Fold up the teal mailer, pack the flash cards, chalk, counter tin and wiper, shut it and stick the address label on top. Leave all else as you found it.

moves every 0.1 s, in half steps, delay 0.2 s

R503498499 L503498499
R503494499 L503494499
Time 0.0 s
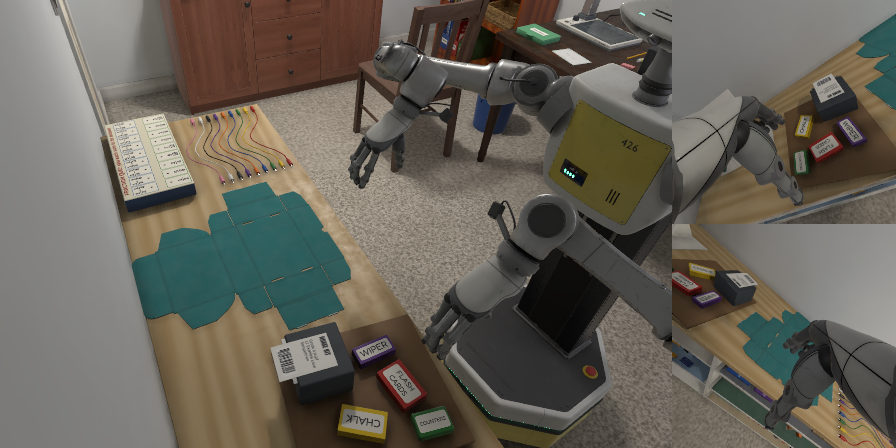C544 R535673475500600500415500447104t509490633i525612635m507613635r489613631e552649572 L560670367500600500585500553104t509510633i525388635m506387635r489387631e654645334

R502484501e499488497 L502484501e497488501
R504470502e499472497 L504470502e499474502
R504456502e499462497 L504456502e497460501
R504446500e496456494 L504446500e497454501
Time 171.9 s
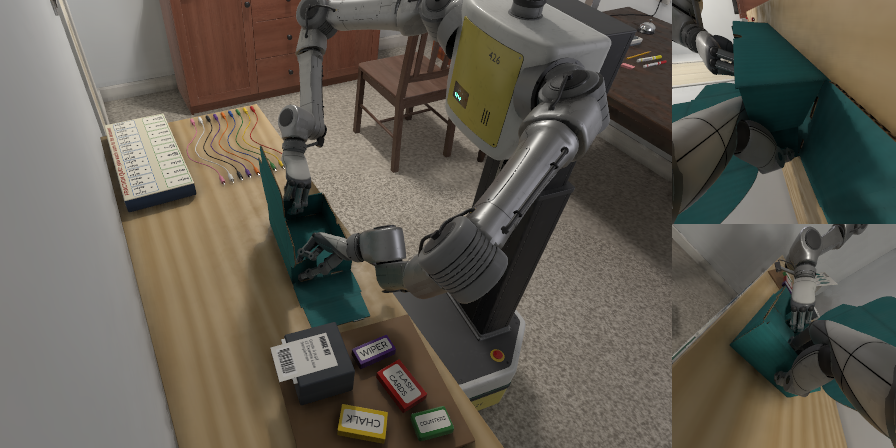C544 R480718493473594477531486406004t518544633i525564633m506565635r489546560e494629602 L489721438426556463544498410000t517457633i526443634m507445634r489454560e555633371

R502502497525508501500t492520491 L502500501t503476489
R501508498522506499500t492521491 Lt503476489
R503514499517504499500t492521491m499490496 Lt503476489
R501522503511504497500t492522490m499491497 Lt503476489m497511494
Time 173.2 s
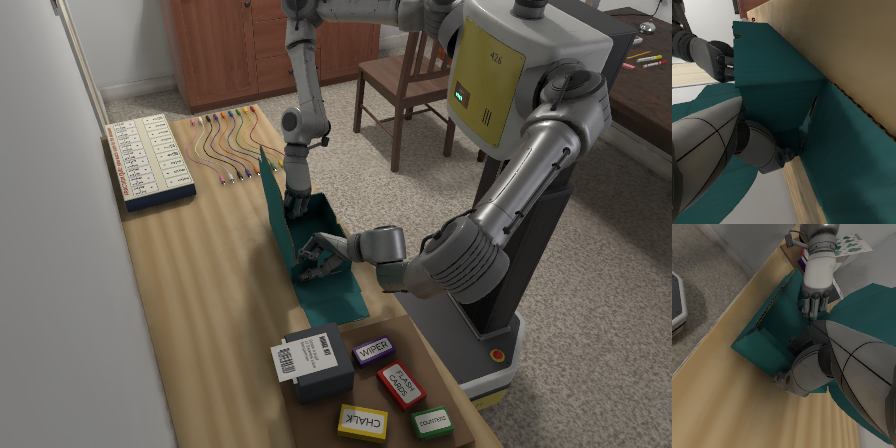C544 R481720493472596499525507403004t517543633i525563633m507564633r489547559e486619589 L489721438426556463544498410000t517457633i526443634m507444634r489454560e555633371

R500524507t501517494i500498500 Lt503476489
Rt501516494m499494498 Lt503476489
Rt501516494 Lt503476489
Rt501516494i500498499 Lt503476489
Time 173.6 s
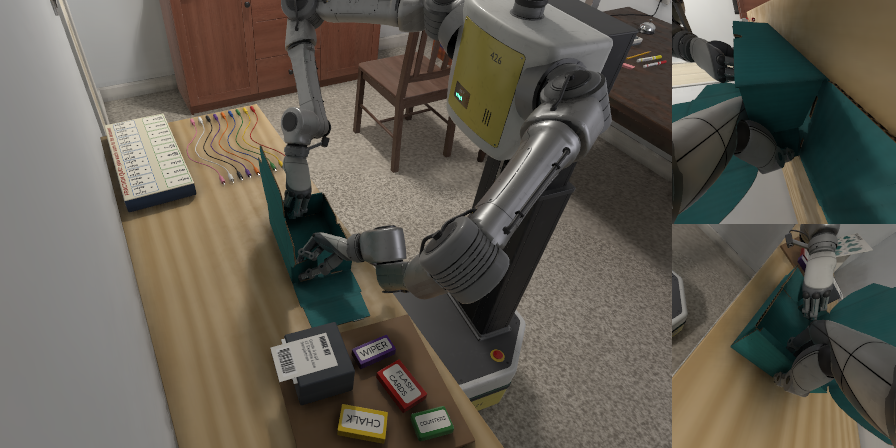C544 R481720493471596500525507403005t517543633i525563634m506564634r489547559e486620589 L489721438426556463544498410000t517457633i526443634m507444634r489454560e555633371

Rt501515494 Lt503476489
Rt501514495i500499500m500495499 Lt503476489
R500524507t501513496 Lt504476489
Rt501512496i499500500m500496499 Lt504476489
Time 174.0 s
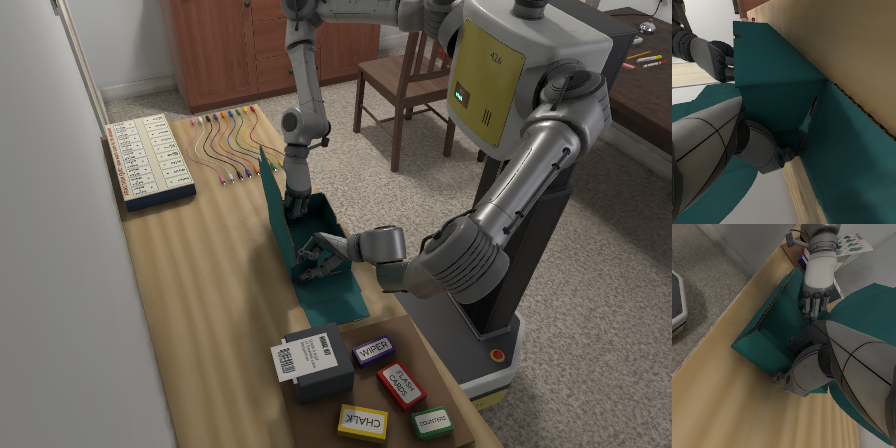C544 R481720493471596500525507403005t517543633i525563633m506564633r489547559e486620588 L489721438426556463544498410000t517457633i526443634m507444634r489454560e555633371

Rt501511496 Lt504476489
Rt501511496i500501500 Lt504476489
Rt501511497 Lt504476489
Rt501510497m500497499 Lt504476489
R500524507t501510497
R500526507t501508497i500501500m500498500
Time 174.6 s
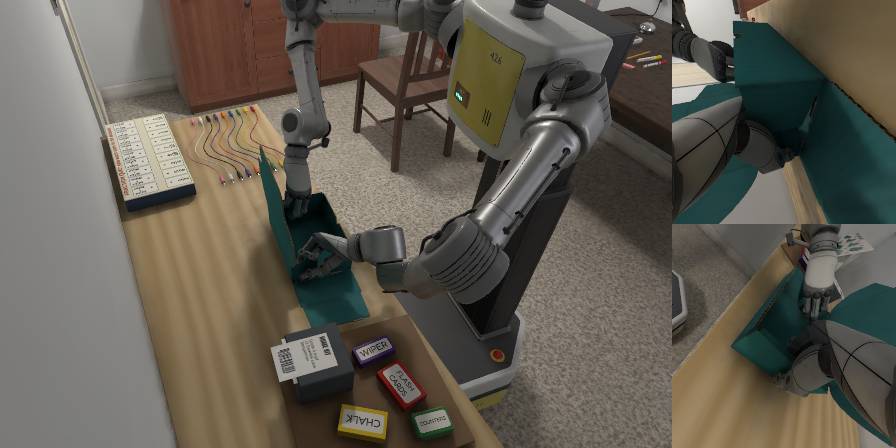C544 R481720493471596500525507403006t517542634i525565634m507564634r489547559e486620588 L489721438426556463544498410000t517457633i526443634m507444634r489454560e555633371

Rt500508497
Rt500507498i500502500
Rt500507498m500499500
Rr500500502
Rt500507498
Rt500505499
Rt500501500m500499500r500500501
Rt500499500m500501500
Ri500501500
Rt500500499i500502500m500502500r500500501
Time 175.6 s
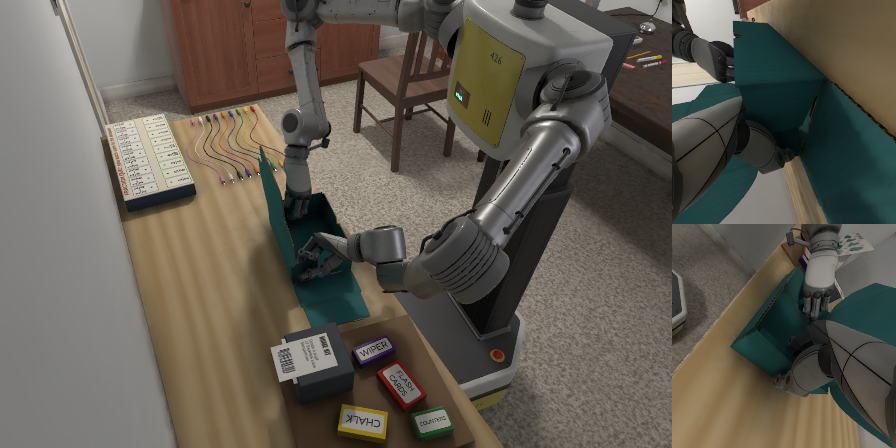C544 R480720493471596500525507403009t517540634i525567634m507564634r489547558e486620588 L489721438426556463544498410000t517457633i526443634m507444634r489454560e555633371

Rt500500499i500502500
Rt500498499i500504500m500504500
Rt498490500i500508501m500507500r500499505
Rt497484500i501512501m500511501r501498510
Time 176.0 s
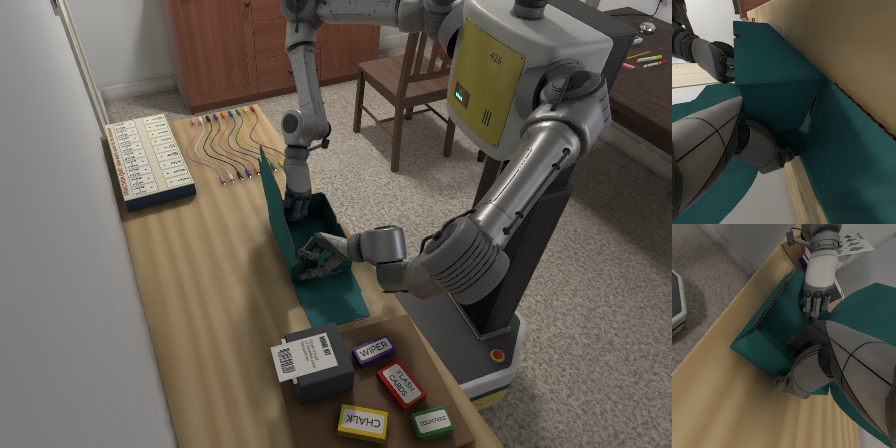C544 R480721492471596500525507403013t517538634i525568634m507565634r489546557e486620588 L489721438426556463544498410000t517457633i526443634m507444634r489454560e555633371

Rt497485500i501514501m500512501r501498511
Rr500498516
Ri500504500r500499515
Rr500500515
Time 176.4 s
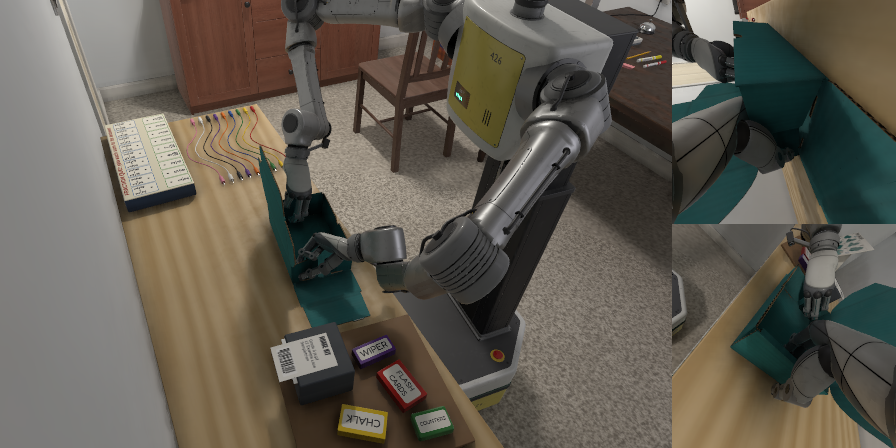C544 R481720493471596499525507403043t514522634i526583635m507579635r490545560e486621589 L489721438426556463544498410000t517457633i526443634m507444634r489454560e555633371

R498528508501500494500i500498500r500501514
R499526506i500498500r500501514
R497520505i500497500r499502515
R497514505r499503515
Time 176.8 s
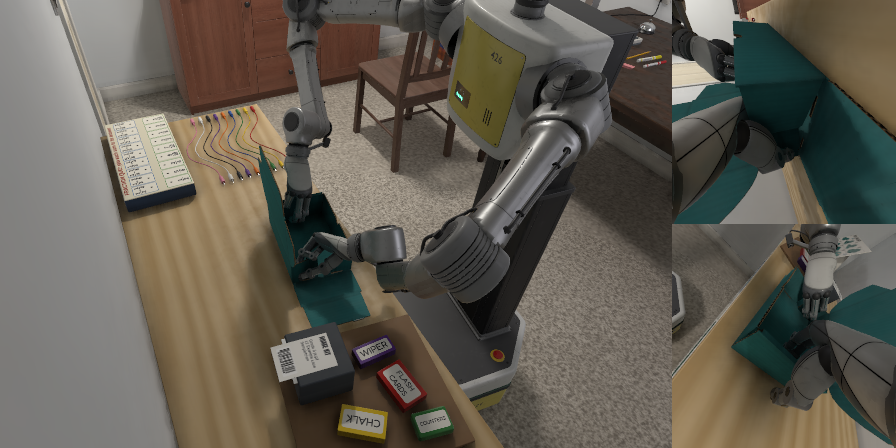C544 R481720493471596498525506403046t514520634i526584635m507581635r490542565e487621590 L489721438426556463544498410000t517457633i526443634m507444634r489454560e555633371

R498508503i500498500r499504515
R497502501r499505513
R498492499r499505511e488470481
R501480498r499505510 Le495498504
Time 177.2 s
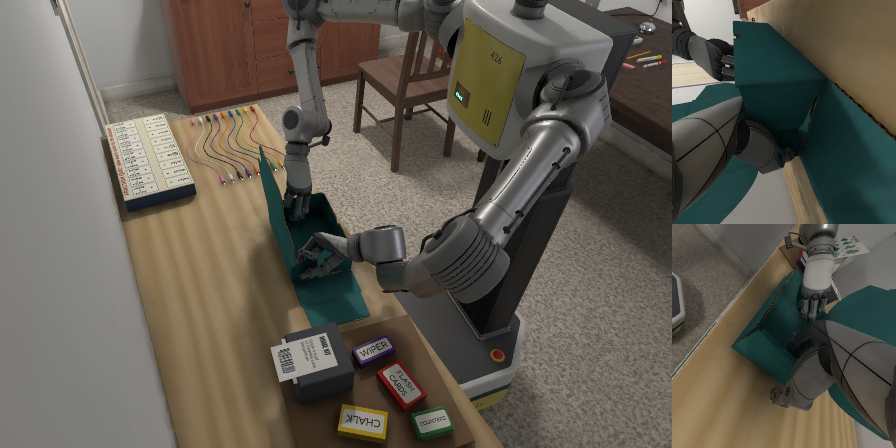C544 R481719494471596498524506403045t514520634i526582635m507581635r489542575e487619590 L489721438426556463544498410000t517457633i526443634m507445634r489454560e555633371

R504460498r500503506
R504440498501502498500r501499496
R505428496499504497500r501496491
R507430492499510495500r500497490 Li497511496m499512493
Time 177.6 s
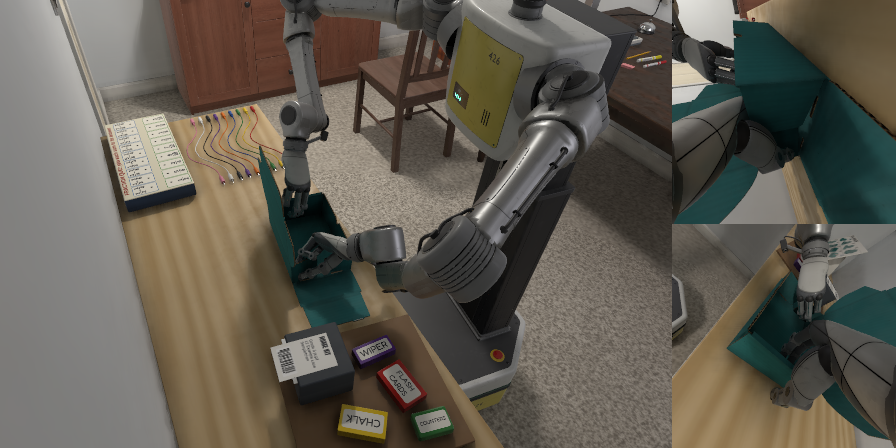C544 R480714494473596499525506403045t514520634i526581635m507581635r488547585e486613589 L489721438426556463544498410000t517457633i526443634m507445634r489454560e554633371

R508454484498520492500r500499493
R510478476496528488500r500499495
R511492474494532487500
R513494475494532487500 Lm496513492
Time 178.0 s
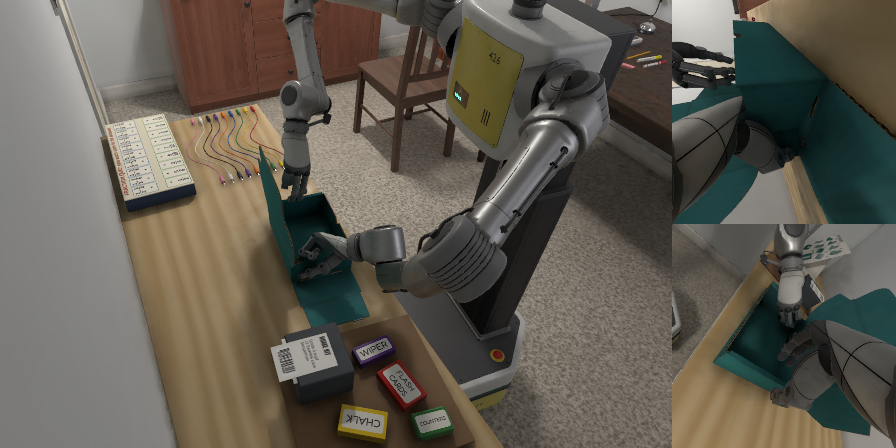C544 R481701492476597500516504401045t514520634i526581635m507581635r489544574e486603590 L489721438426556463544498410000t517457633i526443635m509445634r489454560e554633371

R514494476494532487500r500500499
R513494475496532488500
R513496475495532490500
R512496477495530490500
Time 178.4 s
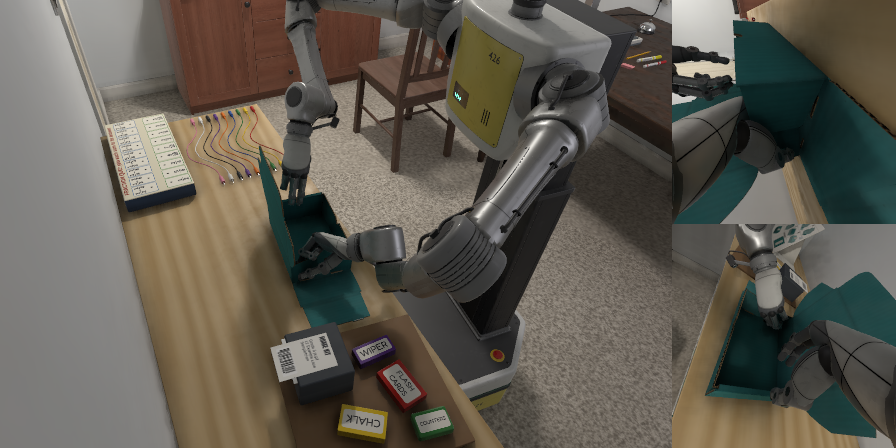C544 R484700487487599501493500400045t514520634i526581635m507581635r489543572e486610590 L489721438426556463544498410000t517458633i526444635m509445633r489454560e554633371

R508498486496518495500
hold
hold
R502500501500502500500 Lt506477490i497509496
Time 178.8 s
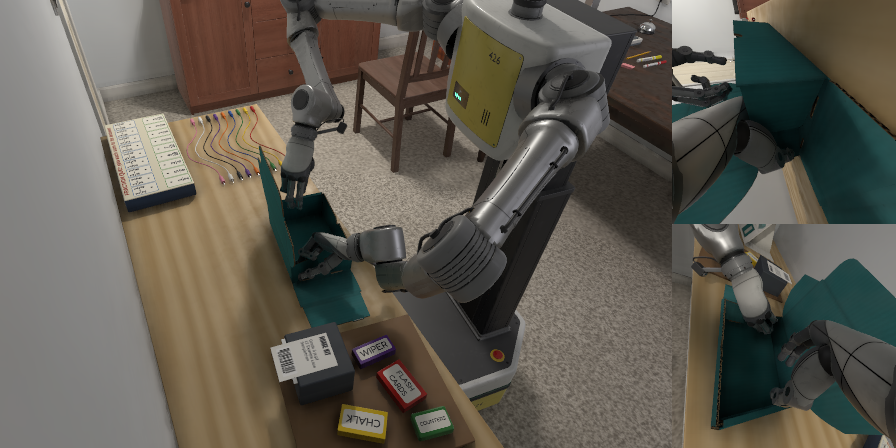C544 R486699482494600500473498404045t514520634i526581635m507581635r489544571e486617589 L489721438426556463544498410000t517458633i526444635m509445633r489454560e554633371

R502506497500514500500 Lt503488496i499504498m498507496
R504514493500526500500e499536486 L503500499t500501500i501500500m500501500
R505518491500532500500e500546484 L505492499i501500500m500499500
R505520491500532500500e501546479 L508480498i500499500
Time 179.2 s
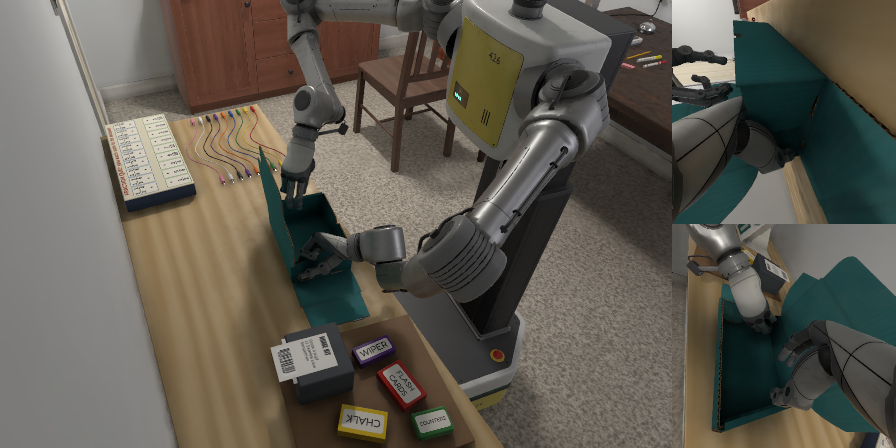C544 R486700481494600500466498406045t514520634i526581635m507581635r489544571e486621588 L489721438426556463544498410000t517458633i526443635m509445633r489454560e554633371

R505522491499534502500e502548478 L512454500t500499499i499498500m500499499
R507524492499532502500 L516432500501500498500t500500499i500498500m500499499
R506534494502526501500 L520424498506500494500t499505500i500494501m500494500r500501501e513440475
R505544496502518501500 L522430490512500491500t498510501i500490501m500488501r500502505e523436470
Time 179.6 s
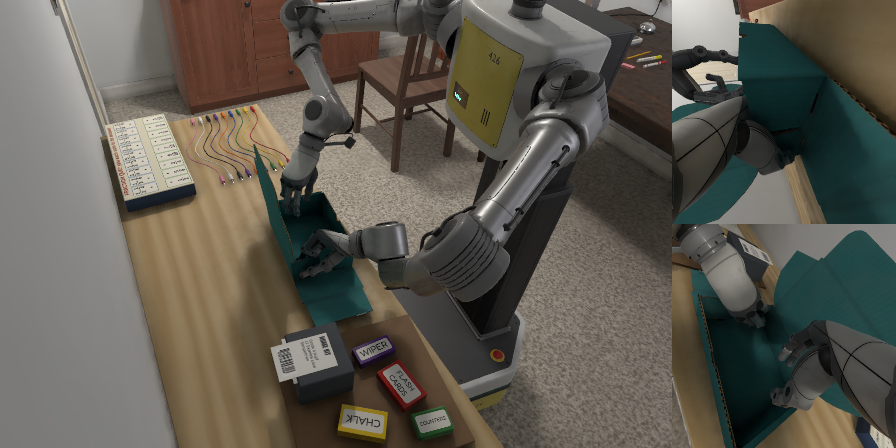C544 R487705480495600501444498417045t514520634i526581635m507581635r489544571e487631584 L491714438426556463544498410002t517460633i526442635m510442634r489454560e556626369

R504550498499510502500 L520454479520500486500t498513501i500487500m499484501r500501507
R501550498 L518476471528500482500t498512501i500487500m499486501r500500507
R502546501 L517490468530500478500t498511500i500488500m498489501r500501506
R502538501 L517494468530500478500t499508500i500491500m498493501
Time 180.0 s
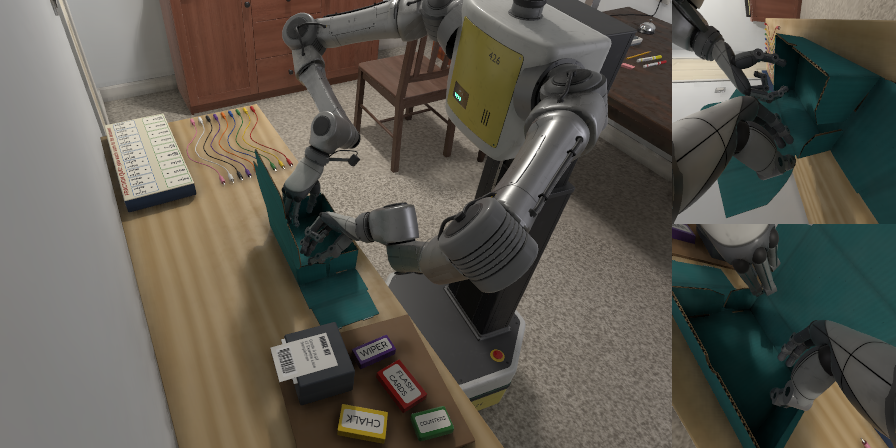C544 R487714479495600502435498424045t514520634i526581635m507581635r489544571e489641581 L495702435431566470543504410026t515471634i526430635m509428634r489455566e564615361

R502532501500500500500 L517496468531500476500t499504500r500501503
R501524503 L517496468531500476500t500501500
R498512511e501500503 L517498468530500478500
R496506521t500501501 L515498467530500478500
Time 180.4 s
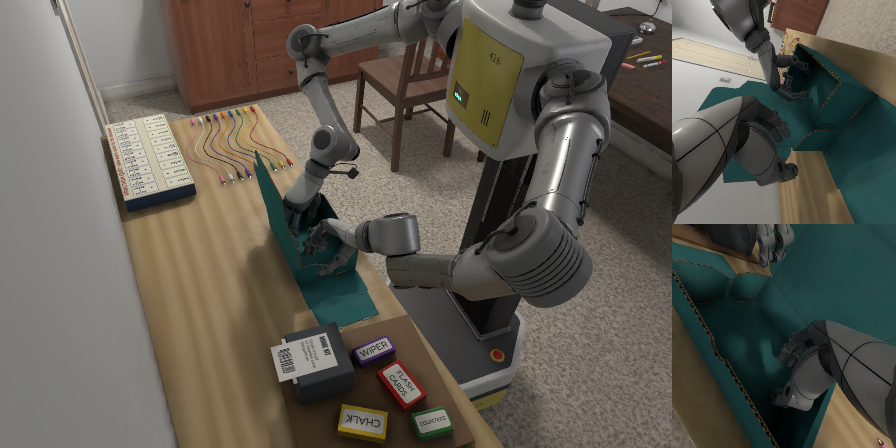C544 R487723479495600502435498424045t514520634i526581635m507581635r489544571e491646581 L499702429444581486545517413045t514480634i526419635m507419636r489456571e579615353

R493506526 L513500466530500478500
R491506527t500498501 L515500464530500478500
R493510524t499496501 L516500465530500478500
R495512520t499494501 L515498467530500478500
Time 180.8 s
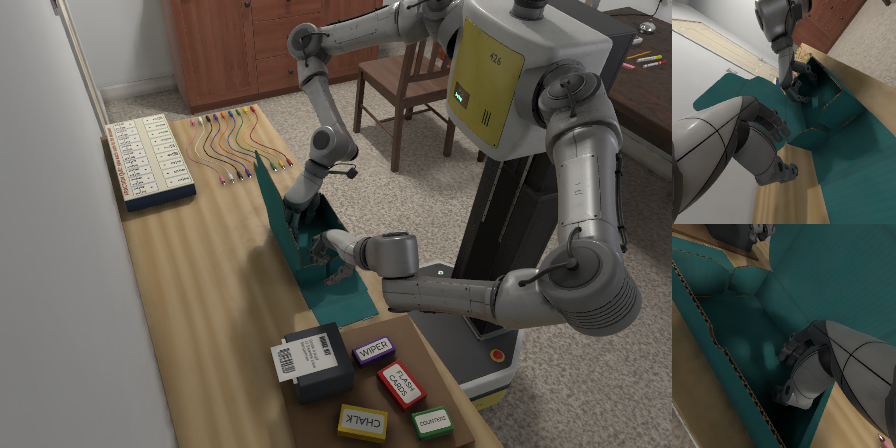C544 R487723481495600502435498424041t514524634i526581635m507581635r489544571e491645583 L502702424456590503548527417045t514480634i526419635m507419636r489456571e593624350

R498514515t499493501 L513500471530500478500e536544506
Rt499492501 L512500472529500480500
Rt499491501 L508500484519500488500
hold
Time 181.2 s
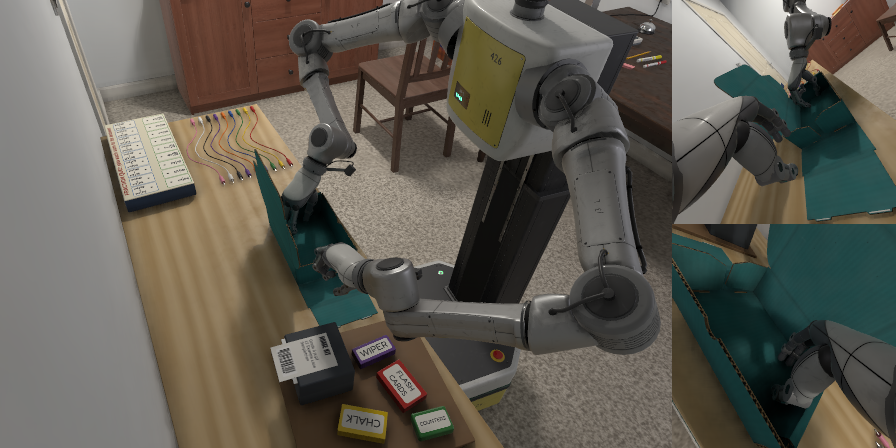C544 R486723484495600502435498424040t514524634i526581635m507581635r489544571e491644585 L507701416473593526554537424045t514480634i526419635m507419636r489456571e606637350

Rt498490501
hold
Rt498489501i500501501
Rt498488501
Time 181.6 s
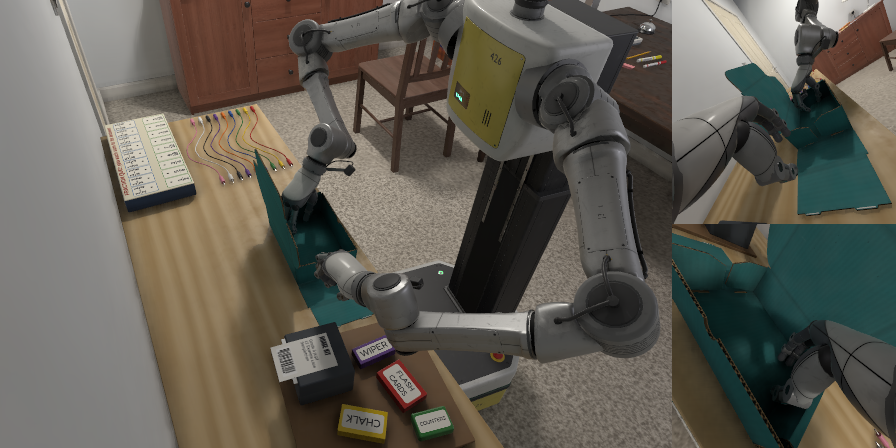C544 R486723484495600502435498424041t514524634i526581635m507581635r489544571e491644585 L508702415476592531555540427045t514480634i526419635m507419636r489456571e607638351

hold
Rt498487501 L500498504
hold
Rt498486501
Ri500502500
